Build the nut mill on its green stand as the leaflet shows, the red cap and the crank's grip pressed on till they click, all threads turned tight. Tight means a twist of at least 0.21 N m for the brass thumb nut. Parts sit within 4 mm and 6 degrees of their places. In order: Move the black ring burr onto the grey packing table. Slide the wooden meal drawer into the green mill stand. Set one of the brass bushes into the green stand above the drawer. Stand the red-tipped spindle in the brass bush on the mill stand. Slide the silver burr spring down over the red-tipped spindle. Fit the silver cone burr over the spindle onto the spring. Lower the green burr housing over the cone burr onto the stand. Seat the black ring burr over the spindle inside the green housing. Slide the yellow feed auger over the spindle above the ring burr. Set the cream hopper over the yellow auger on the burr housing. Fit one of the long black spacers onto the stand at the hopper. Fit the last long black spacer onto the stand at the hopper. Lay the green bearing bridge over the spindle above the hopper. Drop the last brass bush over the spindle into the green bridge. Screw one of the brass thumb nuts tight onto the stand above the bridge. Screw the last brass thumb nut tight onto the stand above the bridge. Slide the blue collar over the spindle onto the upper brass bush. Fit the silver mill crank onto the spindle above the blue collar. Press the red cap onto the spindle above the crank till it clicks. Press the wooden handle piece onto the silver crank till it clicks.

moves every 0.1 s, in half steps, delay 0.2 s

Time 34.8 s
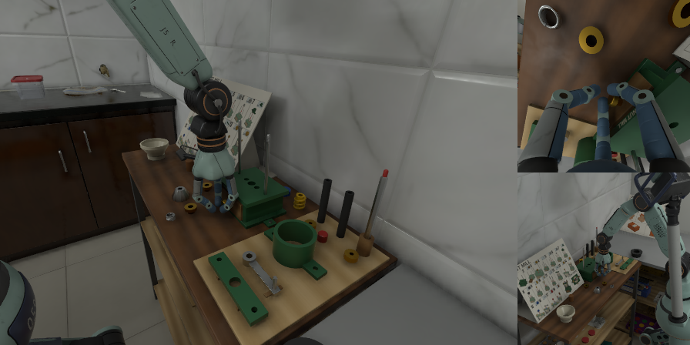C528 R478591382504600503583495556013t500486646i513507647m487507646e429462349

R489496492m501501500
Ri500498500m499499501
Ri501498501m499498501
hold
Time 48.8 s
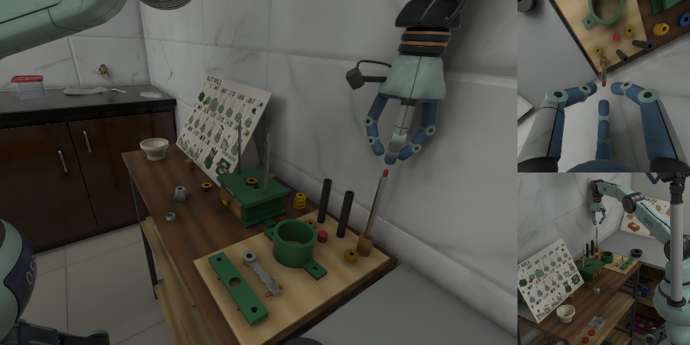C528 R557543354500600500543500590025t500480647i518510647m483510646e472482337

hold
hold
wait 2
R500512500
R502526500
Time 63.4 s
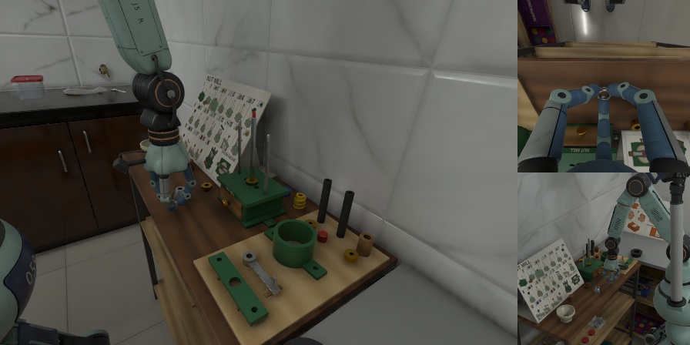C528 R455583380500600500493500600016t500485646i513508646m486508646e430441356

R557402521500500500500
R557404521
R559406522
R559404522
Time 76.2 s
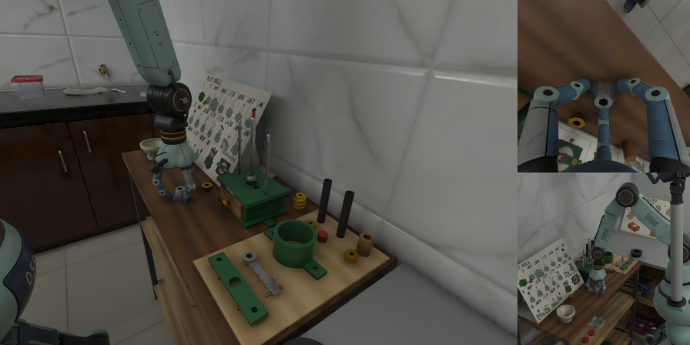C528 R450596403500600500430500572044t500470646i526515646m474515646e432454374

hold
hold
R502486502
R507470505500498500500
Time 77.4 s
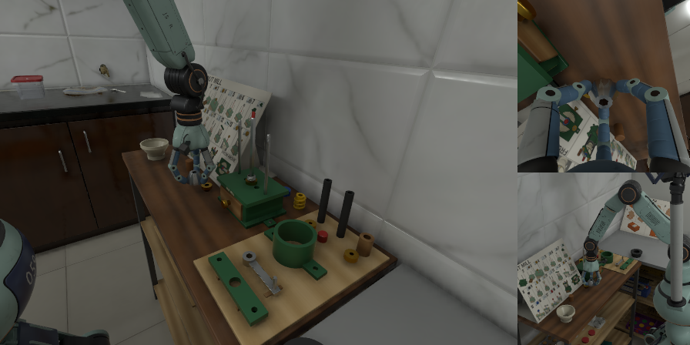C528 R461586410500600500408500538041t500472646i525515646m476514646e432451371

R521526516500476500500
R511526508500488498500
R506514503500494498500
R502504500
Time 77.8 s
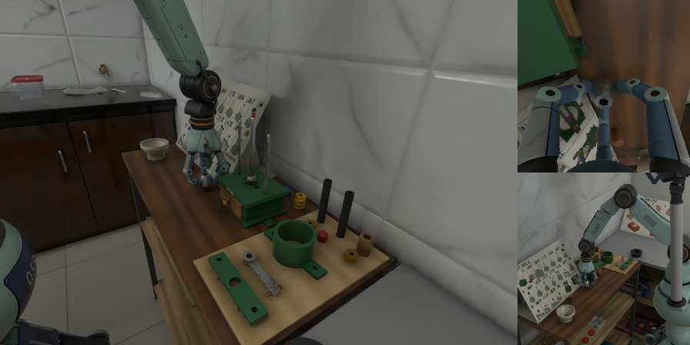C528 R466591414500600500402500520041t500472646i525515646m476514646e436457374

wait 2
Rt500512496i485492494m515492494
Rt500504499i495497499m505497499
Rt500499500i501500500m499500500
Rt500497500i503501500m497501500
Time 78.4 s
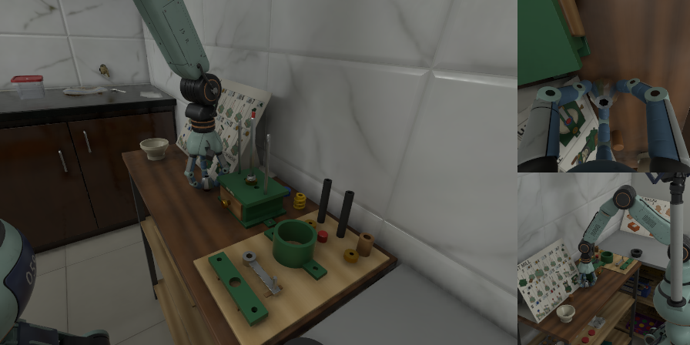C528 R466592414501600500402501519043t500470647i526515646m475515646e436457374

R500502500t500496500i503502500m497502500
hold
Ri501501500m498501500
Rt500499500i501500500m498501500
Ri501500500
R500506500t500499500
R500510500t500505500i496498500m504497500
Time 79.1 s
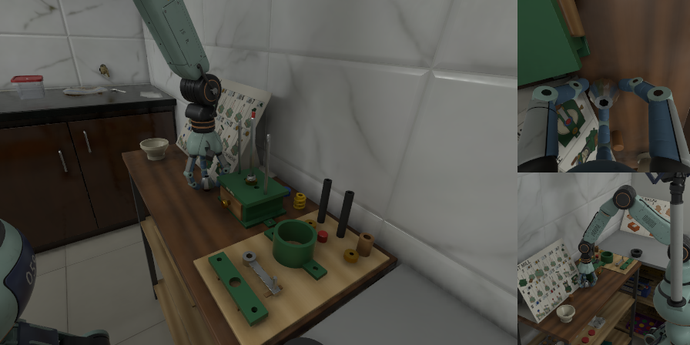C528 R466592414500600500402501519051t500466647i529517646m471517646e436458374

hold
Rt500505500i496498500
Rt500501500i500500501m504498500
Rt500504499i495497499m505497499
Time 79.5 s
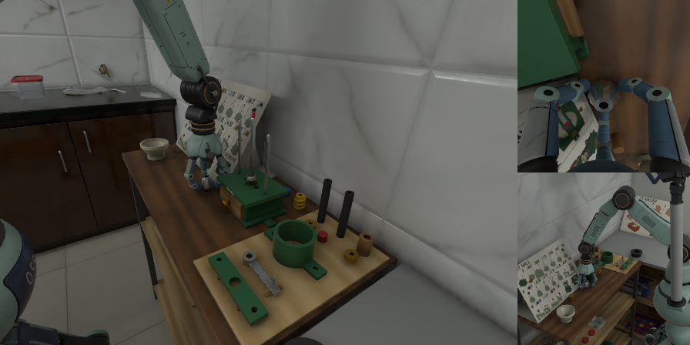C528 R466593414500600500402500519045t500470647i527515647m474515647e437458375

Rt500511496i486492495m513493495
Rt500517493i479488489m520489490
Rt500518493i478487489m521488489
hold
hold
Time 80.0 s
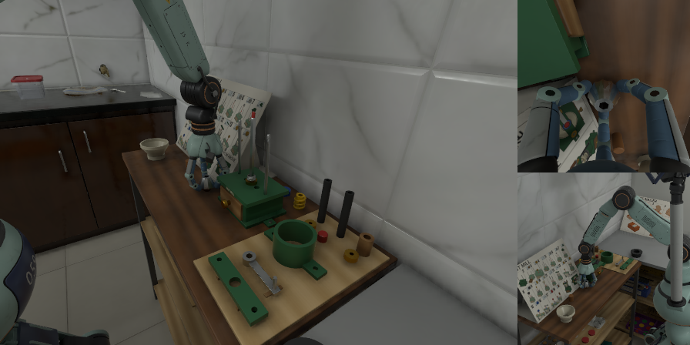C528 R466593414500600500402500519041t500472646i525515646m476514646e437459375

hold
R500482500
R500462498
R505434497
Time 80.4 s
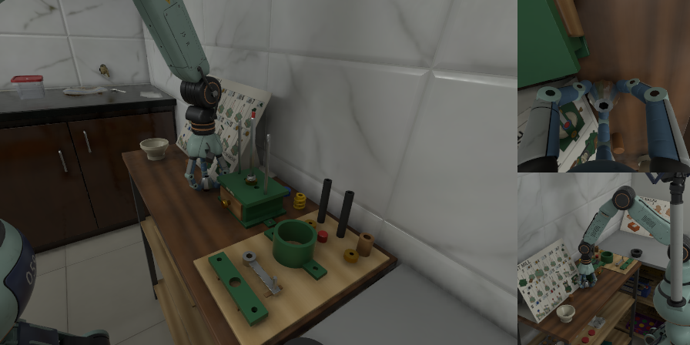C528 R466592414500600500402501519041t500472646i525515646m476514646e436458374

R507412495
R509398496
R511392494500502502500
R513390494
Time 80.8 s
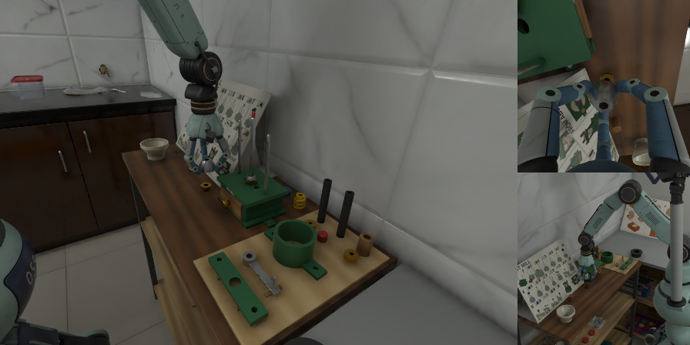C528 R467575413501600500402501519041t500472646i525515646m476514646e431448367

R513390494
R513390496
R515392495500502500500
R522396492
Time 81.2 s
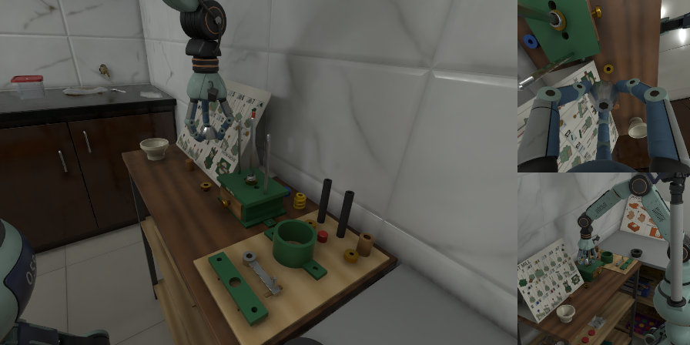C528 R470551412500600500402500520041t500472646i525515646m476514646e424438357

R533404486500502500500
R560430475500506500500
R582460467498510500500
R588484464498510500500
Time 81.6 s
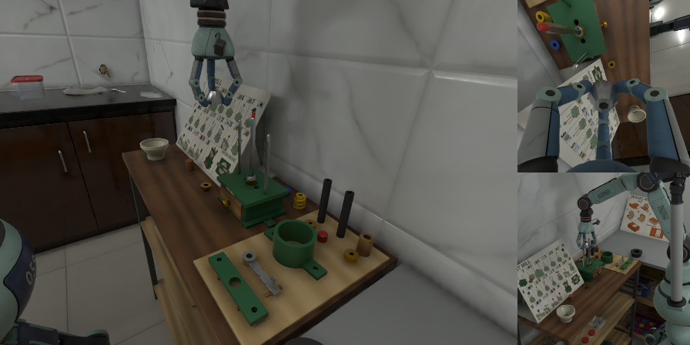C528 R478531408500600501403500523041t500472646i525515646m476514646e421434351

R582498465500508500500
R562502473500506500500
R538502483
R518500491
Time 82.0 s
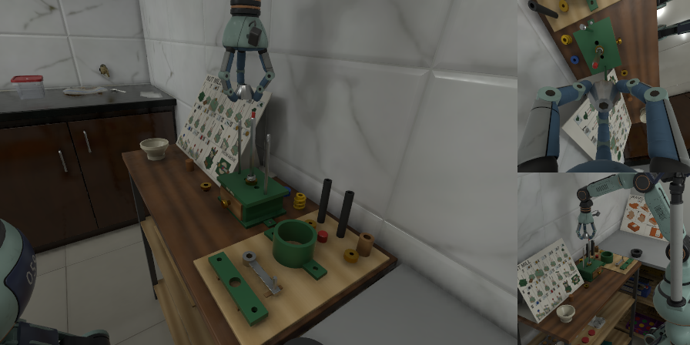C528 R495529401500600500404500529041t500472646i525515646m476514646e429439351

hold
hold
hold
hold
hold
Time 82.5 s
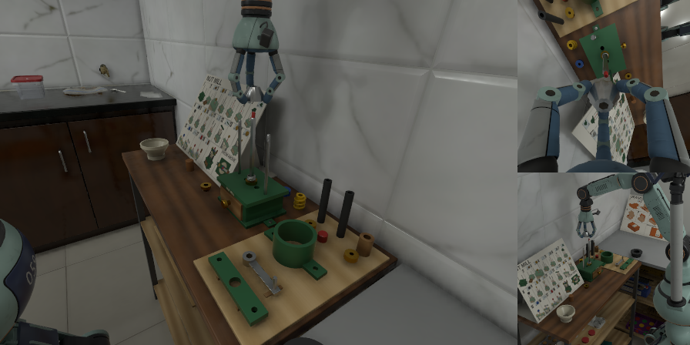C528 R497530400500600500404500530041t500472646i525515646m476514646e431439351

hold
Ri480486489m521489490
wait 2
R500504490500504498500
R500510482500508498500
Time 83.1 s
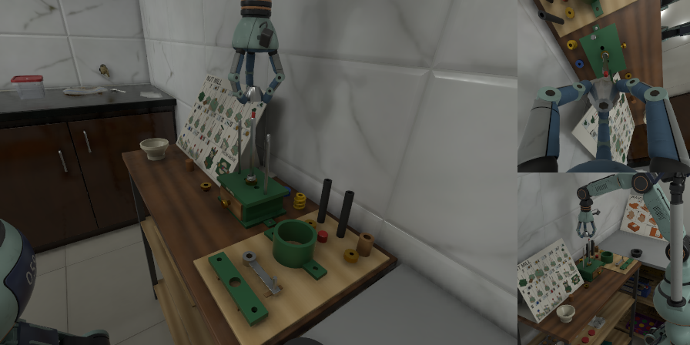C528 R497530400500600500404500530041t500472646i525514646m476514646e431439351

R501516476500510498500
R503522476500510498500
R503522486
R501520496500502500500
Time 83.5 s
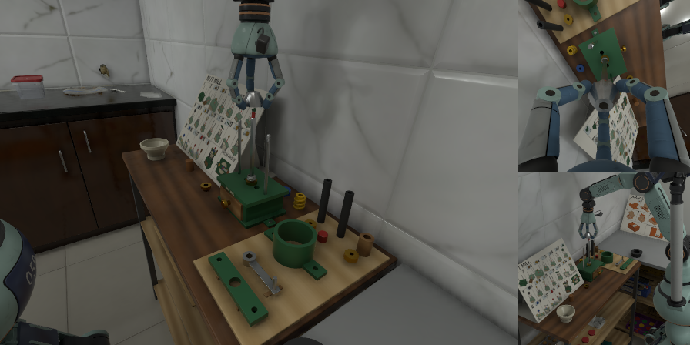C528 R498533395502600500407501536041t500472646i525514646m476514646e430438350

hold
R498502500
hold
hold
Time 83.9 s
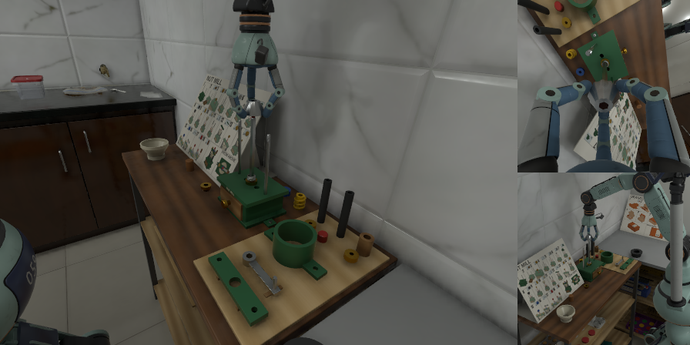C528 R498536395502600500407501537041t500472646i525514646m476514646e431439350

R500500500
R500504500
R500508500
R500508500
R500506500
